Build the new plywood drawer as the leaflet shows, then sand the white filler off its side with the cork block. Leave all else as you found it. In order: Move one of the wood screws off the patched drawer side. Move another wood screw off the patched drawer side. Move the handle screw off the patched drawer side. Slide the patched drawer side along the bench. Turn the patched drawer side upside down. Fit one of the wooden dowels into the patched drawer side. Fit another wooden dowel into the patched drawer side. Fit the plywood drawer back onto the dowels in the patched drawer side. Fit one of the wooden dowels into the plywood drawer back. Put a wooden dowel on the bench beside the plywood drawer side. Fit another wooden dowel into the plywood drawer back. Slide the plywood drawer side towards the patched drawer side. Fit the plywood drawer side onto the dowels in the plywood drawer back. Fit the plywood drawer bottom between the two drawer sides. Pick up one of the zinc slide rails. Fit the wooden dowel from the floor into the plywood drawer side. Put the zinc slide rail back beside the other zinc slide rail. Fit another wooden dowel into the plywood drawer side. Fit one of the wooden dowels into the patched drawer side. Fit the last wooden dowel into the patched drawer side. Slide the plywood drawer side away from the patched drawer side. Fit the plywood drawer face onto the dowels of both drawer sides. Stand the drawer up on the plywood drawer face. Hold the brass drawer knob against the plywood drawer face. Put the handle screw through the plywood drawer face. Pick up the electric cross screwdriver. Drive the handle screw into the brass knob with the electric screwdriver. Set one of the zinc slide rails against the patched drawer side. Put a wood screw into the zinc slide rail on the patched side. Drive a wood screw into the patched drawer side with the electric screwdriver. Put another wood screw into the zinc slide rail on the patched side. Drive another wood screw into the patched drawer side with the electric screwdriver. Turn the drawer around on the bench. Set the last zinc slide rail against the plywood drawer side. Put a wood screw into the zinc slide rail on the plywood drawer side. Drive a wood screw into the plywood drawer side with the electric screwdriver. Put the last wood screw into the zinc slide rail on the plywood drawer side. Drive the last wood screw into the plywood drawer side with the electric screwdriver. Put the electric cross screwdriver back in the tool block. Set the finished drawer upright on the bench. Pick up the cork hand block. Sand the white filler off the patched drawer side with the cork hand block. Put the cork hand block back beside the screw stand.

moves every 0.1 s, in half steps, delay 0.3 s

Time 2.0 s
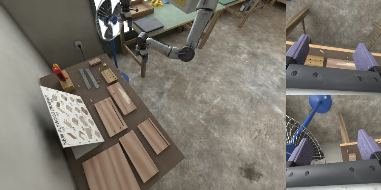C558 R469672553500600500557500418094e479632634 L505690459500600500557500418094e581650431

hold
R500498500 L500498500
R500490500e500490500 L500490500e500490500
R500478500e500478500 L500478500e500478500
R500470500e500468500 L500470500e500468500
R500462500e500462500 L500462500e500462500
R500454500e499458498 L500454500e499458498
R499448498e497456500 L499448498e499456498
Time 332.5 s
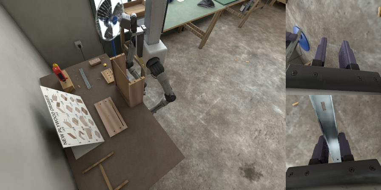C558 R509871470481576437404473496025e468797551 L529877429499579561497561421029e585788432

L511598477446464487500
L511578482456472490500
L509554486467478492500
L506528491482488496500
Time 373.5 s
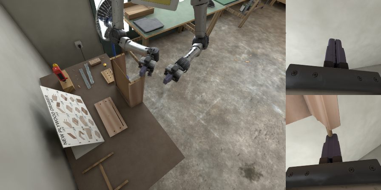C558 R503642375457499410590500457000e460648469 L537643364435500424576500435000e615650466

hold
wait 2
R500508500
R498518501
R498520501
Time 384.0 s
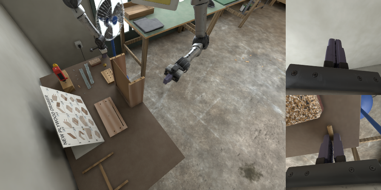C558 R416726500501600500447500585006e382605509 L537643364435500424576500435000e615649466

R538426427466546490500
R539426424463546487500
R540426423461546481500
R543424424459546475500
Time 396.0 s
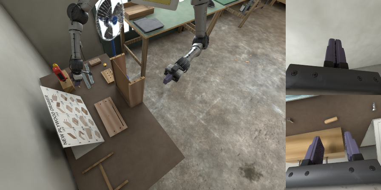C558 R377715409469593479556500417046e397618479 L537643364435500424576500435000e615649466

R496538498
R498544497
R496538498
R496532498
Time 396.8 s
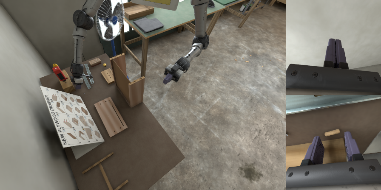C558 R375725408469593479556500417046e406625473 L537643364435500424576500435000e615649466

R500502500500500500460
R500502500500500500460
R500502500500500500460
hold
hold
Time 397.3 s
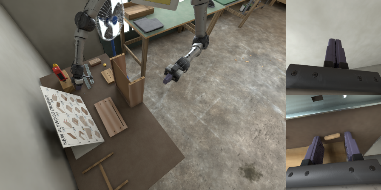C558 R375727408469593479556500417046e408626472 L537644364435500424576500435000e615649466

R500502500500500500460
hold
hold
hold
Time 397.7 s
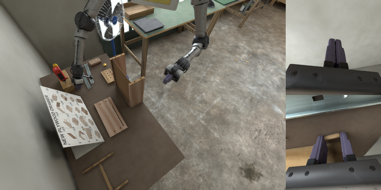C558 R375727408469593479556500417030e408626472 L537644364435500424576500435000e615649466

hold
R504482502
R509464506
R521462519e447468539
R543474528
R567488540
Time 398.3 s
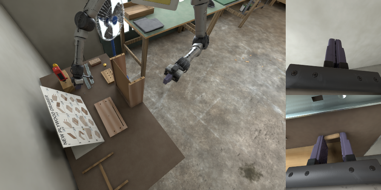C558 R376726408469593479556500417029e406625473 L538644364435500424576500435000e615649466

R579498551
R585504554
R583504553
R582504551
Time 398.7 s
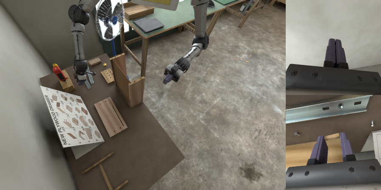C558 R384720414469593479556500417029e397620482 L537643364435500424576500435000e615649466

R577504548e501508524
R557512537
R534522522
R514528509
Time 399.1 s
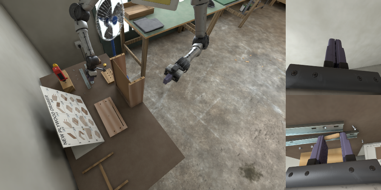C558 R402720425469593479556500417029e395622491 L537643364435500424576500435000e615649466

R506528501
R500518500
R500508500
hold
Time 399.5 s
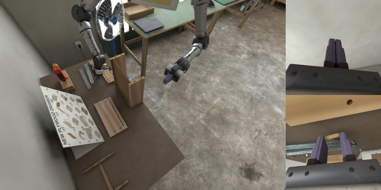C558 R410724431469593479556500417029e397625493 L537644364435500424576500435000e615649466

hold
R500498500500500500512
hold
hold
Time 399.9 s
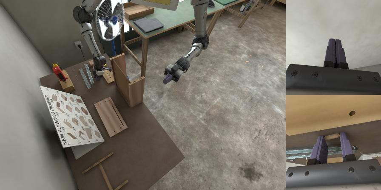C558 R411727431469593479556500417029e399626492 L537644364435500424576500435000e615649466

hold
hold
hold
hold
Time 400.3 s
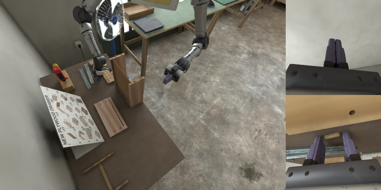C558 R411726431469593479556500417041e399626493 L537644364435500424576500435000e615649466

hold
R500488500
R500474500500498500489
R500464497503488500500
R503466498507474500500
R508478497512456499500
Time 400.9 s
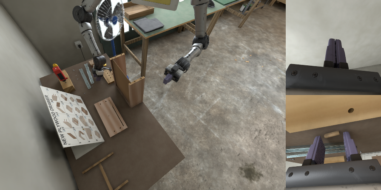C558 R411725431469593479556500417041e398626493 L538644364435500424576500435000e615649466

R509490496513442498500e481470481
R509498496516436498500
R508498494518434497500
R510498497518432497500
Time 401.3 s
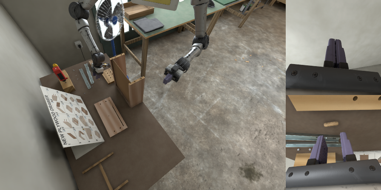C558 R412719430475594478575504434030e394621493 L537644364435500424576500435000e615649466

R510498497516434498500
R510498497516434498500
R510498497518432497500e498474460
R509498496519432499500e500474456
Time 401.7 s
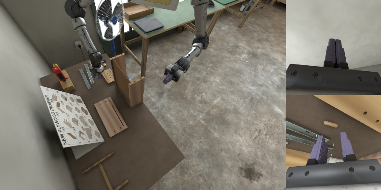C558 R414718429486597479596508472030e391615488 L537644364435500424576500435000e615649466

R508498497517432500500e504478458
R509498498516434498500
R509498498516436498500
R506498498514446499500
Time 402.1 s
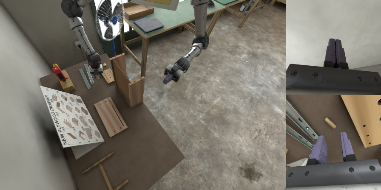C558 R416718429496599488596507528030e391610480 L537644364435500424576500435000e615649466

R506498501512460499500
R501498502506480498500
R500500500502494499500
hold
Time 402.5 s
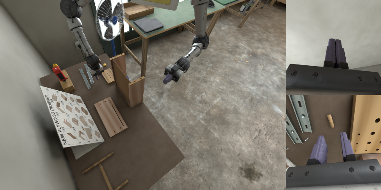C558 R417718428500600498575501566030e392607473 L537644364435500424576500435000e615649466

R502500499
hold
hold
R500520500
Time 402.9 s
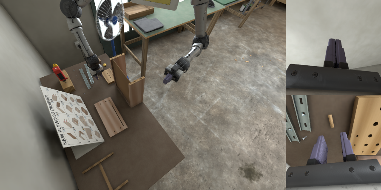C558 R417718428501600500571500570030e392606472 L537644364435500424576500435000e615649466

R498538501
R500542503
R498536501500502503500
R497530500
R500524500e515514489
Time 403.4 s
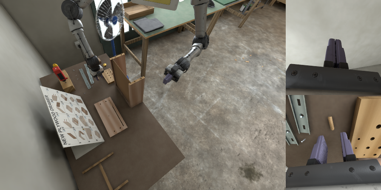C558 R417722429501600500571499570030e394609471 L537644364435500424576500435000e615649466

R500514500
hold
hold
R500502500500500500470
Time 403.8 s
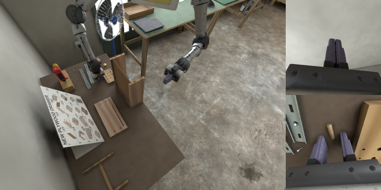C558 R417728429500600500572500569030e398614470 L537644364435500424576500435000e615649466

hold
hold
hold
hold
